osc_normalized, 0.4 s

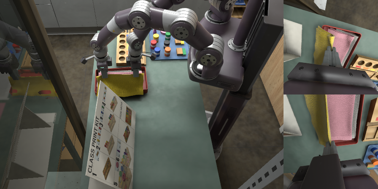R 392 166 123, -1 3 -100, 41 -91 -3, 4. L 544 224 122, -1 2 -100, 41 -91 -3, 4. Base. Camera 92 964 1120, 19 -55 -81, -95 -32 0

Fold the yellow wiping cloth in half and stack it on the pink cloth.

[0.092, -0.185, -0.068, 0.036, 0.011, 0.003, 1.00, 0.081, -0.182, -0.068, 0.039, 0.013, 0.007, 1.00, 0.000, 0.000, 0.000]
